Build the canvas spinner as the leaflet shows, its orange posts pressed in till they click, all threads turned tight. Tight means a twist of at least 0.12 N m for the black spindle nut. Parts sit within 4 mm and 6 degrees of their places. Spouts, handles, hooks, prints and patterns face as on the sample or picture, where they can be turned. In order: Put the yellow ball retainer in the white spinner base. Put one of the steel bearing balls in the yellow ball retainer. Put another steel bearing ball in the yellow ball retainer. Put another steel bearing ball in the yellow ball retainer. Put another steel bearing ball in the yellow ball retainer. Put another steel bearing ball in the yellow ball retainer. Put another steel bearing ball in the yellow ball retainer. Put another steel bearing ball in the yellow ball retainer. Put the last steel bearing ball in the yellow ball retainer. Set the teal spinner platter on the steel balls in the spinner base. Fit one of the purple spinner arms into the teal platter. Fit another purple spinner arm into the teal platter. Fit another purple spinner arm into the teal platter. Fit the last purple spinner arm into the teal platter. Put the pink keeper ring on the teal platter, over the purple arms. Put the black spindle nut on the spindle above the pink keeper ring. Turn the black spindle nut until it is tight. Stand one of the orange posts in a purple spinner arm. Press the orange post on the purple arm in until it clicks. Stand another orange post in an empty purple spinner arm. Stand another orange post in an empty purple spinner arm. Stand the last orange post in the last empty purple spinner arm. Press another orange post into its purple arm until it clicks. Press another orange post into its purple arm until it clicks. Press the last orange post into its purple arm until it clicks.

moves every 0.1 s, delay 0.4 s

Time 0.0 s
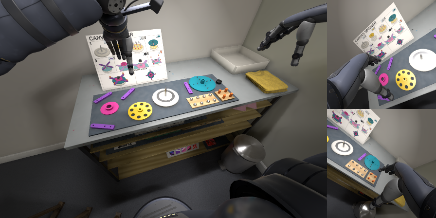C547 R591541352500600500468500595096t515488623i521606624m504606625r487607622l472604602e629550283 L468551356500600500532500405096t515512623i521394624m504394625r487393622l472396602e411525290

hold
B505500494
B518500479
R500501501 B534499461
R501503505 L501503506 B543498449
B543498450
B533499463
B517500482
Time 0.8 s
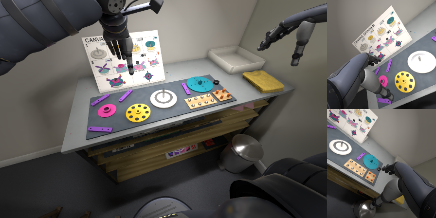C546 R591541352500600501468499595096t515488623i521606624m504606625r487607622l472604602e629550285 L468551357500600501532501405096t515512623i521394624m504394625r487393622l472396602e411526292

R499495492 L499495492
R497495493 L498496492
hold
R500502503
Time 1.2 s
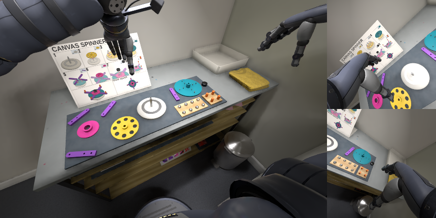C547 R591542352500600499468501595096t515488623i521606624m504606625r487607622l472604602e629550281 L469552356500600499532499405096t515512623i521394624m504394625r487393622l472396602e411525286

L500502504
hold
hold
hold
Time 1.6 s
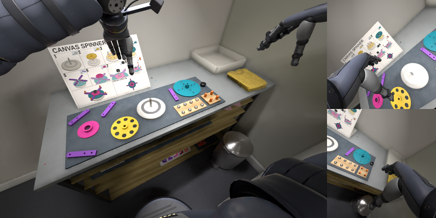C546 R591541352500600500468500595096t515488623i521606624m504606625r487607622l472604602e629550284 L468551357500600500532500405096t515512623i521394624m504394625r487393622l472396602e411525291

hold
hold
hold
Li501500500m501500500r500516501l500505502
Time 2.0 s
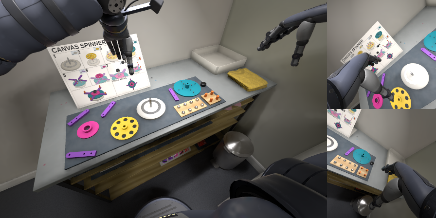C547 R591541352500600500468500595096t515488623i521606624m504606625r487607622l472604602e629550283 L468551357500600500532500405096t515512623i521394624m504394625r487393622l472396602e411525290

Li502500500r500544493l502529507
Lm502500500r502563465l506558492
Li502500500r503550448l507559464
Lr502522456l505535455
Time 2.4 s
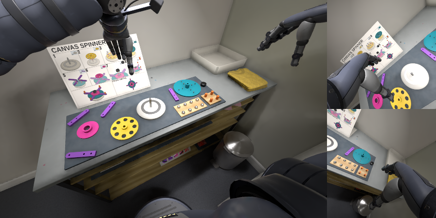C547 R591541352500600500468500595096t515488623i521606624m504606625r487607622l472604602e629550283 L468551357500600500532500405096t515512623i521394624m504394625r487393622l472396602e411525290

Lr501504479l501508466
Ll500500485
Lr500500498l501500495
Ri499500500m500496500 Lr500500496l501500497
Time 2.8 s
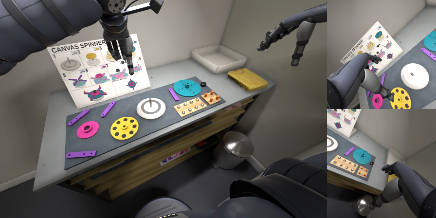C547 R591541352500600500468500595096t515488623i521606624m504606625r487607622l472604602e629550283 L468551357500600500532500405096t515512623i523395624m506394625r490460581l479460585e411525290

Ri497500500m500476497r500484501l500495502 Lr500500498
Ri496500500m501449480r500456492l502471507 Lr500500498l500500499
Ri495500500m502444456r502437465l506442492 Lr500500498
Rm502464456r503451448l507441464
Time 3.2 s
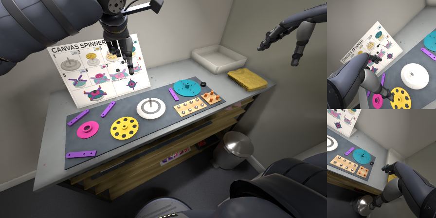C547 R591541352500600500468500595096t515488623i521606624m504606625r487607622l472604602e629550283 L468551357500600500532500405096t515512623i524395624m506394625r490460569l479461560e411525290

Rm501486472r503477456l505465455
Rl501491468
Rm500499495r500500495l500500488
Rr500500496l501500494
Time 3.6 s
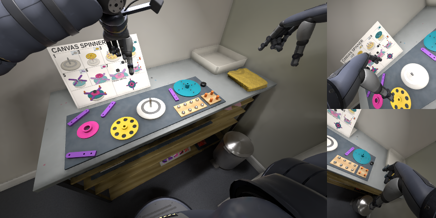C547 R591541352500600500468500595073t515488623i516605624m506546587r489544591l477548596e629550283 L468551357500600500532500405096t515512623i524395624m506394625r490460566l479461559e411525290

hold
Rr500500498l500501497
Rr500500499
R500501500
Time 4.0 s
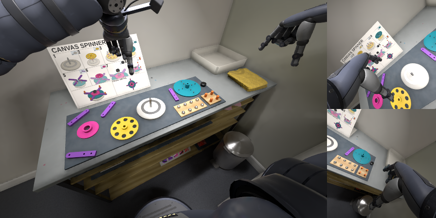C547 R591541352500600500468500595072t515488623i515605624m506543577r490540570l478538564e629550283 L468551357500600500532500405096t515512623i524395624m506394625r490460566l479461559e411525290

R500502501
R500503502500501500500
R499504502
R499506503499501501500
R499507504
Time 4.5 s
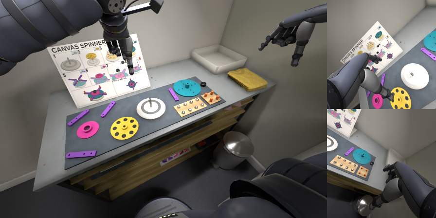C547 R591542352500600500468500595072t515488623i515605624m506544575r490540566l479539560e629550283 L468551357500600500532500405096t515512623i524395624m506394625r490460566l479461559e411525290

R499508505500501501500
R498509505500502501500
R498510505e499506502 Le500500500
R497511506500501501500e498507502
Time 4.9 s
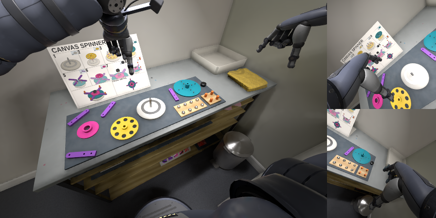C547 R591544353499600499469500595072t515488623i515605624m506544575r490540566l479539560e629550283 L468551357500600500532500405096t515512623i524395624m506394625r490460566l479461559e411525290

R496512507500501501500e499506501
R495515507499501501500e499506502 Le500500500
R494515508499501501500e499507501
R493515508500501501500e498507503
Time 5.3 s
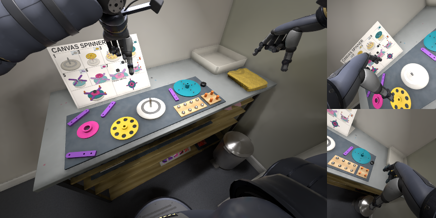C547 R590548356497600499471500596072t515488623i515605624m506544575r490540566l479539560e629552283 L468551357500600500532500405096t515512623i524395624m506394625r490460566l479461559e411525290

R492517508500501502500e498508503
R490518509499500502500e499508502
R488518509e498507505
R487518509500499501500e497508506
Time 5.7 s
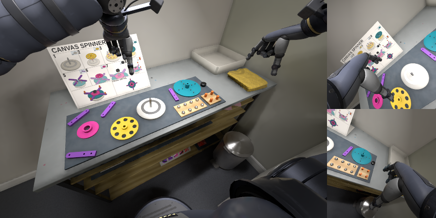C547 R587555360496600498473501596072t515488623i515605624m506544575r490540566l479539560e629555284 L468552357500600500532500405096t515512623i524395624m506394625r490460566l479461559e411525290

R485517509500499502500e496508507
R483518508499499502500e497507506
R481519508500498502500e497507506
R480518508500498501500e496506508
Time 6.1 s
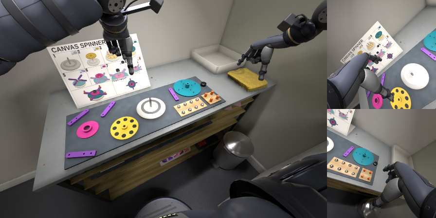C547 R582562363494600497472501596072t515488623i515605624m506544575r490540566l479539560e628558285 L468551357500600500532500405096t515512623i524395624m506394625r490460566l479461559e411525290

R479517508500498501500e495508509
R477516507500497501500e494506511
R476516506500496500500e494505511
R476515506501497500500e494501511
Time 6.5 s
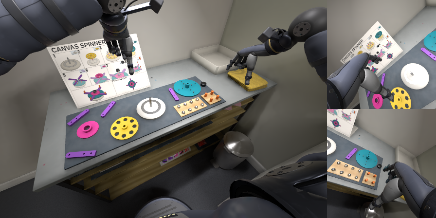C547 R574571367492600496470501595072t515488623i515605624m506544575r490540566l479539560e626560289 L468551357500600500532500405096t515512623i524395624m506394625r490460566l479461559e411525290

R476514505501497500500e494500511
R477513504501496500500e495501509
R477512503501496500500e495498509
R478512502501496499500e495497509
